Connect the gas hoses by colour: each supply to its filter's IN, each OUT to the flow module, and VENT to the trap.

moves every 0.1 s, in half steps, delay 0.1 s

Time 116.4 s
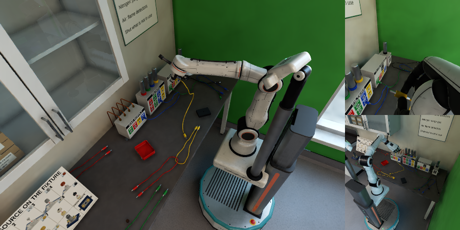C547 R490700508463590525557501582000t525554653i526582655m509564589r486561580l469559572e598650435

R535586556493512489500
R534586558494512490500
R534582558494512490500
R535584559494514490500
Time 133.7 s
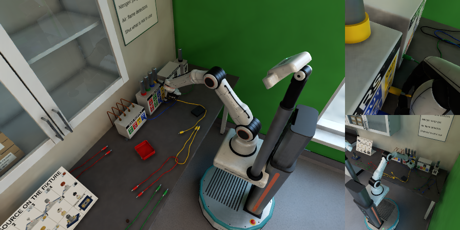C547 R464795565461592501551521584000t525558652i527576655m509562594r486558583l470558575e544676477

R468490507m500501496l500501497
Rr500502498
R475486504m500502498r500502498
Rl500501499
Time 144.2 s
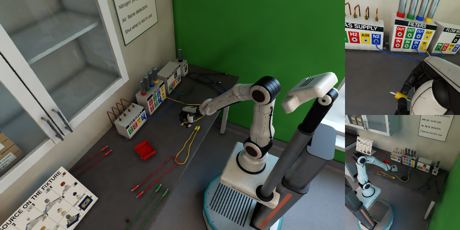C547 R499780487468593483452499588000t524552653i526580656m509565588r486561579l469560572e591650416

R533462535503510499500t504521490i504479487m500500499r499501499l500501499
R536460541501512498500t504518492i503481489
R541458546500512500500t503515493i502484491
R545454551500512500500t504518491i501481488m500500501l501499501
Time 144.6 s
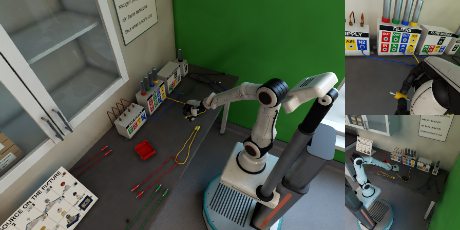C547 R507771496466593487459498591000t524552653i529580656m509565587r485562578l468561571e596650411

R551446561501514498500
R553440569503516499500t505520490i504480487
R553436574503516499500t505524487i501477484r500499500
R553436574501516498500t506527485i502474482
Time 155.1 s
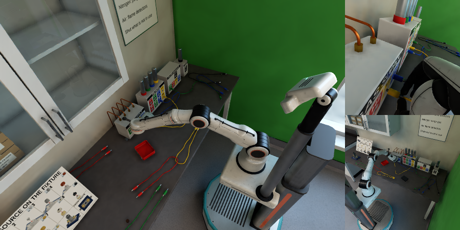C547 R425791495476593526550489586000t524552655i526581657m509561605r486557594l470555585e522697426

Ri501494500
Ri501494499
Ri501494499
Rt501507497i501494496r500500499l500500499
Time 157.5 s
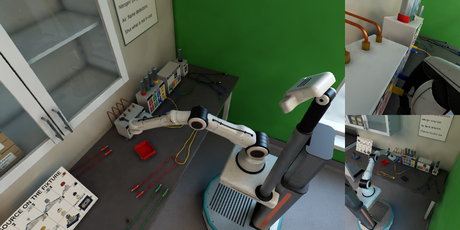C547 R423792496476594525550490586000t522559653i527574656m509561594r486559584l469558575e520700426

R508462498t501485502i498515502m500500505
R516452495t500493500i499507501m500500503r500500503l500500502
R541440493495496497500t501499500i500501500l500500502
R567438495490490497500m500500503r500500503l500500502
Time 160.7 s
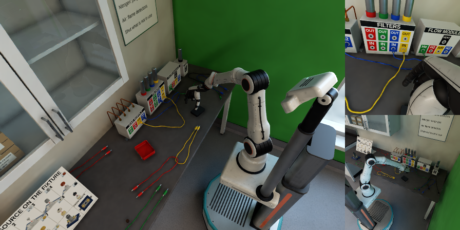C547 R519773529474592470437507577061t521510676i521623678m509562605r486557594l469556584e587658443

R571556541512482507500
R546568524507488504500
R522558510503494502500
R504534500
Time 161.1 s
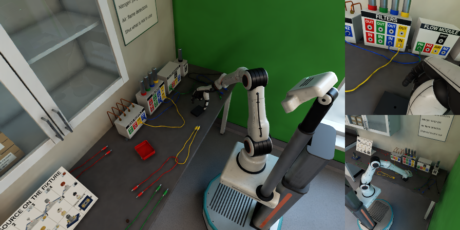C547 R529786536473592473429500571061t521510676i521623678m509562605r486557594l469556584e589664455

R500512496
hold
hold
hold
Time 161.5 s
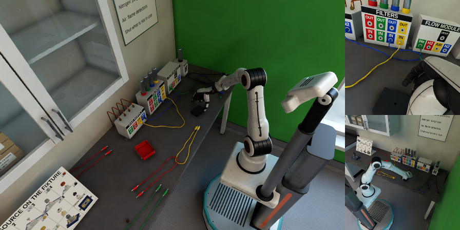C547 R529788536474593473429500571061t521510676i521623678m509562605r486557594l469556584e589664455

hold
hold
R500500496
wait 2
R499502497
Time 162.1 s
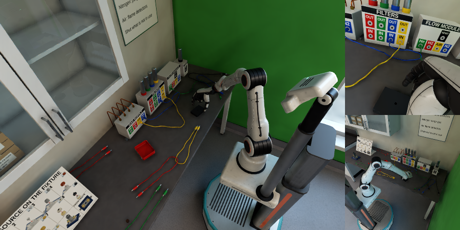C547 R529788535474593473429500571061t521510676i521623678m509562605r486557594l469556584e589664455

R498516495
R498532492
R498536492
R499532493
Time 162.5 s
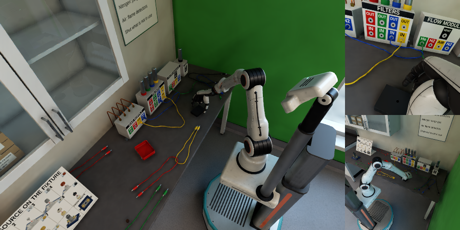C547 R529794534474593473429501571061t521510676i521623678m509562605r486557594l469556584e588666458

R500516496
hold
R501500498
hold
hold
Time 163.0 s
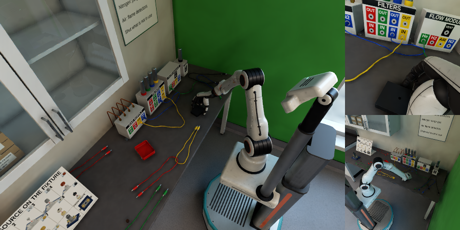C547 R529796534474593473429500571061t521510676i521623678m509562605r486557594l469556584e588666459

hold
Rt500506500i500497499
Ri500497500
Ri500496500
Rt500505500i500494500
Rt500504500i500495500
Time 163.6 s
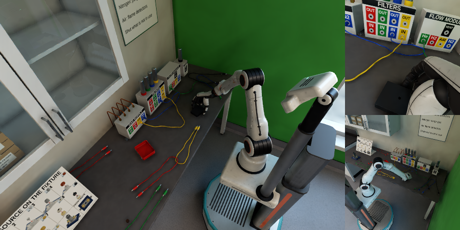C547 R529796534473593473429500571055t521515676i521621678m509562605r486557594l469556584e588667459

Rt500504500i500495500
Rt500504497i500495498
Rt500504496
Rt500504493i500495494
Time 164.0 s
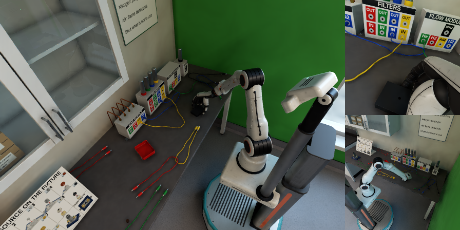C547 R529796534474593473429500571047t522520676i521615678m509562605r486557594l469556584e588667459

Rt500503493i500499500
Rt500502499i500498500
Rt500503506i501493501m500500498r500500498l501500499
Rt500506507i501488499m500499495r500500496l501501496
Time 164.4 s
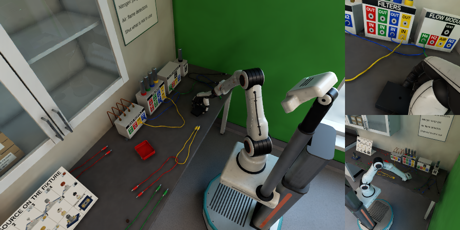C547 R529796534474593473429500571042t522524669i521613676m509562605r486557594l469556584e588667459

Rt500510503i501487499r500500496
Rt501511500i501489498m500500495r500500496l501501496
Rt501512498i501490498m500500495r500500496l501501497
Rr500500496l500501497
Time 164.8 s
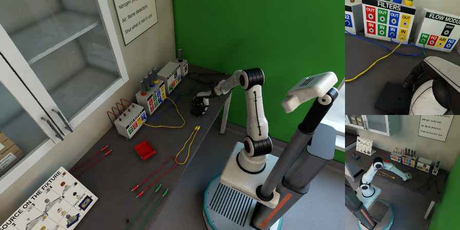C547 R529796534474593473429501571041t521523676i521610675m509562599r486557589l470557580e588667459

Rm500500496r500501496l500500497
Rt501510499m500500496r500501496l500501497
hold
Rm500500496r499501496l500501497
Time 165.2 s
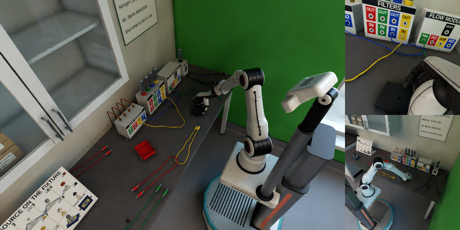C547 R529796534474593473429501571041t522524676i521610675m509562595r486558584l470558576e588667459

hold
Rt500511499m500501497r499501497l500501497
hold
Rm500502498r500502499
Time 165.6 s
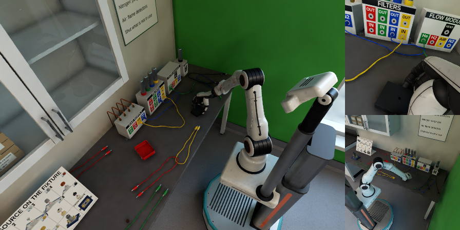C547 R529796534474593473429501571041t522524676i521610675m509562590r486558580l469559573e588667459

R506498494500508500500
R515498490500520500500
R524496486502530501500r499502499
R528496484502534501500
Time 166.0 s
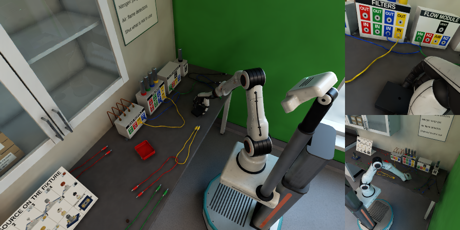C547 R531796533470592477440500580042t522524676i521610675m509564589r486560580l469560572e589664455

R529498482500536500500
R528498484501536498500
R525498484501532498500
R522498485501530498500
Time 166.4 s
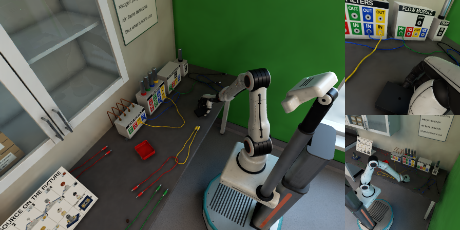C547 R537796530465592486463500593042t522524676i521610675m509564589r485561579l469560572e590659446

R516498488501522498500
R508498493
R501498498
R498498499498500499500
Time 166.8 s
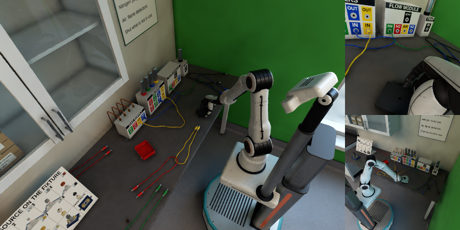C547 R539796529464593490472500596042t522524676i521610675m509564589r485561579l469560572e590657443

hold
R501498498
hold
Rt500506499i500495499
Rt499500500i500499500l500500501
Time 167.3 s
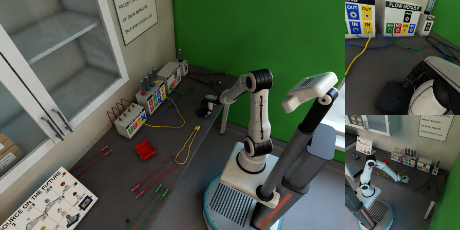C547 R539796529464593489472501596042t522524676i521610675m509564589r485561579l469560572e590657443

Rt500499500i500501502l500500501
Rt500498500i500501503l501500500
Rt500498500i500502502l501500500
Rt500497500i500502501
Rt500494501i500505501m500498506r501497504l501497503
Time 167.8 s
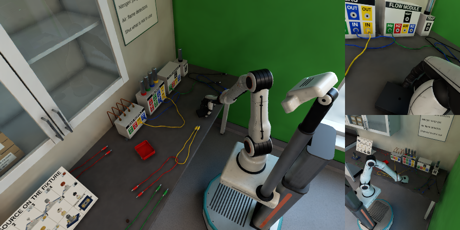C547 R539796529464593489472501596046t521521676i521613678m509564589r485561579l469560572e590657443

Ri500505500m500497510r501496505l500498504
Rt500496500m500497511r500497509l501497508
Rt500498500i500502500m500500509r500499505l501499505
Rm500501507r500500503
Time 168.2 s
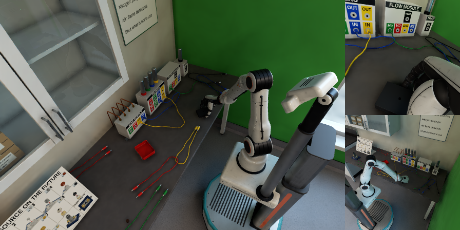C547 R539796529464593489472501596053t521515677i521618678m509561601r486557587l469556579e590657443

Rr500500503l501500502
Rl500500502
Rm500500501r500500503l500500502
R500492500r500500503l500500502
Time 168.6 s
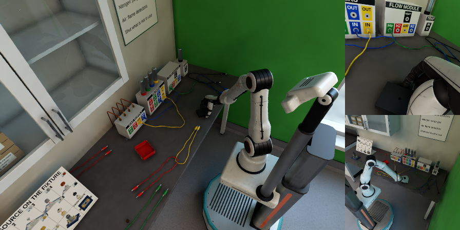C547 R539796529464593489472501596055t521514677i521619678m509562605r486557590l469556581e590657443

R501482498r500500503l501500502
R501468498r500500503l501500502
R501456498l501499502
R500452500
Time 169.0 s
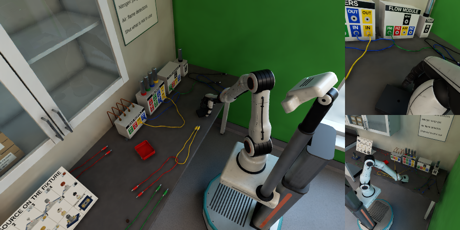C547 R539790529464593489473501596054t521514677i521619678m509562605r486557594l470556584e591655438

R500458500
R499472497
hold
hold
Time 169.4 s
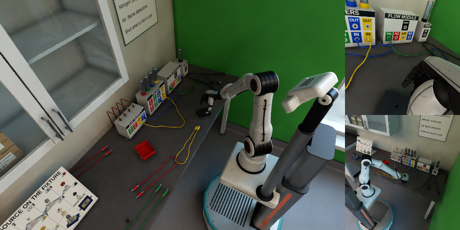C547 R539783529464593489473501596054t521514677i521619678m509562605r486557594l470555585e592653433

R500500500
hold
R500488500t500506500i500495500
R500472500t501509496i501489491
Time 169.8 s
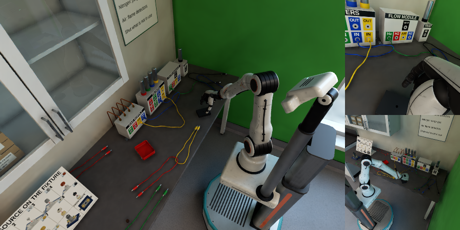C547 R539783529464593489472501596054t521514677i521619678m509562605r486557594l470555585e592654433

R501458498t501512487i501488487
R501452498t501511482i502489480
R500460500t500505487i502490486
Rt501503491i502490492
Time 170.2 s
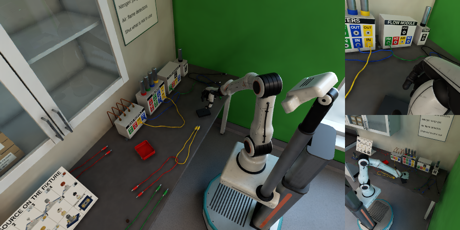C547 R539774529464593489473500596030t522530660i523601658m509562605r486557594l470555585e594652426

R501498498t501507494i501490498
Rt502512496i501495500
Rt501510498i500495500
Rt501507499i501496500 B503503500
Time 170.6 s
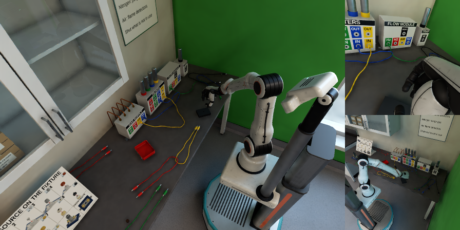C547 R539773529464593489472501596017t524538655i524592657m509562605r486557594l470555585e594652426

Rt500502500i500496500 B513510500
B526520500
Rt500501500 B535527500
R494500499501500498500t500499500 B538529500
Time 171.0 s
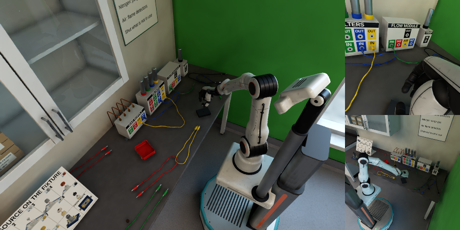C547 R531773528463592489473501596012t524542655i525589657m509562605r486557594l470555585e587652426

R498500499t501501499i501497499m500500499r500500499l500500499 B534526500
Rt500502500i500499500m500500501l500501500 B523518500
Rt500503499i500498499m500501500 B510507500
Rt500502500i500501500m500500501l500500501
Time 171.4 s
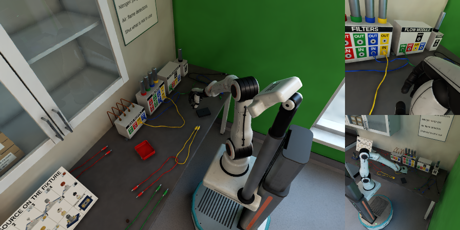C547 R513774525465593489472501596009t524544654i525587657m509561605r486557593l470556584e569652423

Ri500501500
hold
Rr500500501
hold
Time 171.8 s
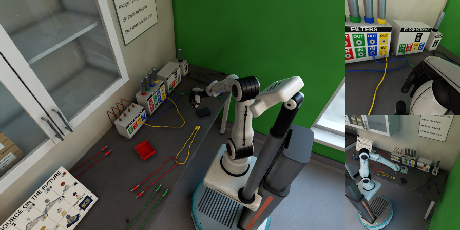C547 R514773526464593489473501596009t524545654i525588656m509561606r486557593l470555585e569652423

hold
hold
R486486480
R468470459
R449454439500498500500
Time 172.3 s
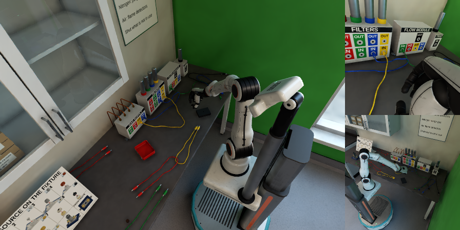C547 R513773524464593489472501596009t524545654i525588656m509561606r486557594l470555585e569651422

R436448427500496500500
R428448420
R425452421500496500500
R426458428
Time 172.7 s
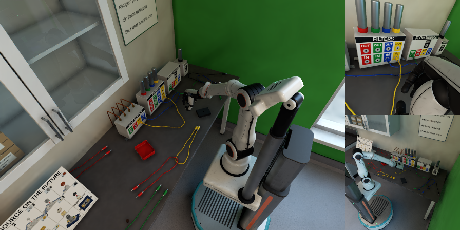C547 R498761507464593490471500596009t524545654i525588656m509561606r486557594l470555585e574650403

R425462430498496499500
R422472435
R419480440497496501500
R414488442
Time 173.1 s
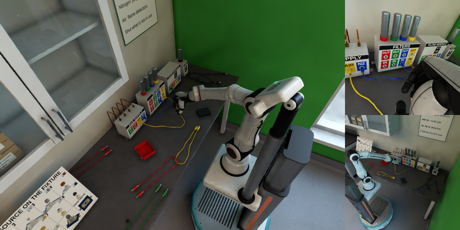C547 R481754492465593489469500595009t524545654i525588656m509561606r486557594l470555585e578650399

R409496441499498502500
R402500442499498502500
R398504440499496502500
R397504439
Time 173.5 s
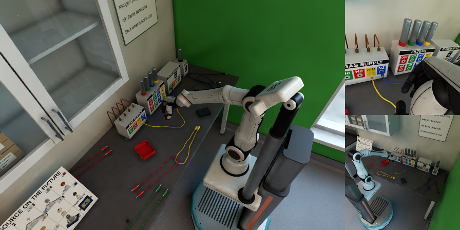C547 R461753480466593488468500595009t524545654i525588656m509561606r486557594l470555585e573650405

R395504438
R396504441499496502500
R393508441
R394512444
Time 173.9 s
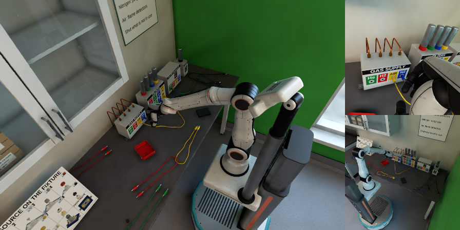C547 R438754466466593488465500594009t524545654i525588656m509561606r486557594l470555585e559651410

R393520449498498503500
R391526452498496503500
R392534459501496503500
R393538465
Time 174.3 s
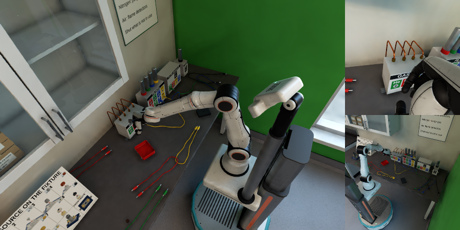C547 R414759454466593486464500593009t524545654i525588656m509561606r486557594l470555585e539657412

R394546468
R398548472499498502500
R397556474
R404562478500498504500
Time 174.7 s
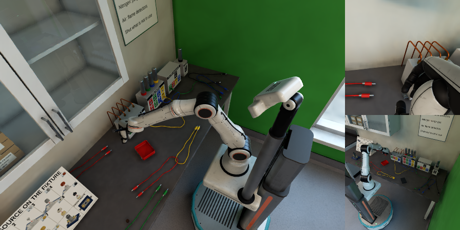C547 R390770447467593486462501593009t524545654i525588656m509561606r486557594l470555585e518669413

R417576480
R433582485
R458572492501500503500
R482554499
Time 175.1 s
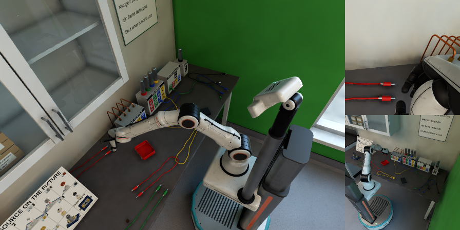C547 R372787441467593485461501592009t524545654i525588656m509561606r486557594l470555585e503685412

R497528505
hold
hold
R503496502
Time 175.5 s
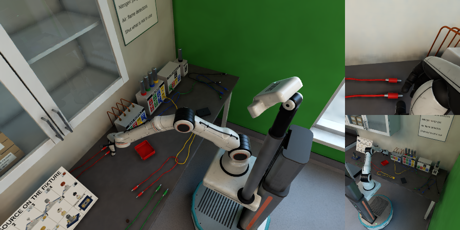C547 R371793442466593486461500592009t524545654i525588656m509561606r486557594l470555585e501687413

hold
hold
R503498502
R504498505
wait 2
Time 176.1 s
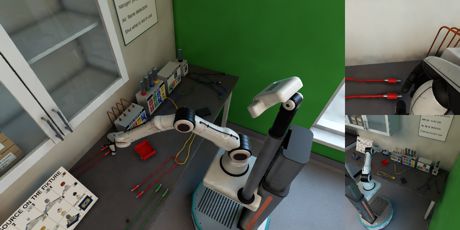C547 R371793442466593486461500592009t524545654i525588656m509561606r486557594l470555585e501687413

hold
R485504498500498500500
R467510497500496500500
R463522497
R473530499499498502500
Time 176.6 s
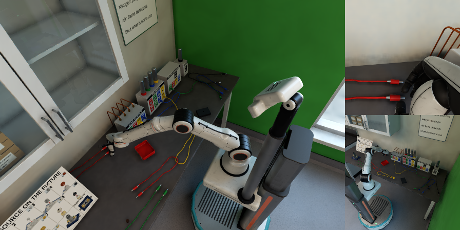C547 R366795442467593485460500592009t524545654i525588656m509561606r486557594l470555585e497693413

R487532499
R497530501
R503516499
hold
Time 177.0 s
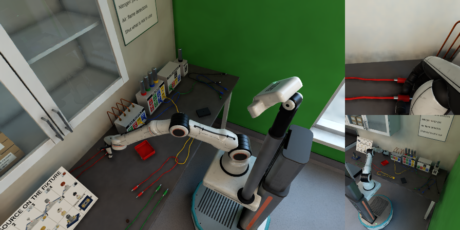C547 R363802441466593484459500591008t525545654i525588656m509561606r486557594l470555585e495697413

hold
Rt500502501i500498501
R502502501t500504501i500496501
Ri500495500
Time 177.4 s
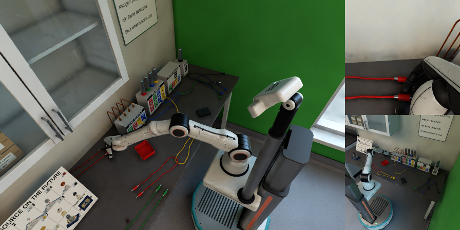C547 R363802441466593485459500591008t525545654i525588656m509561606r486557594l470555585e495697413

R504504500t500504500i501495500
Ri501495500
Rt499498500i500499500
Rt501510495i502489494m500500498r500500497l501500498
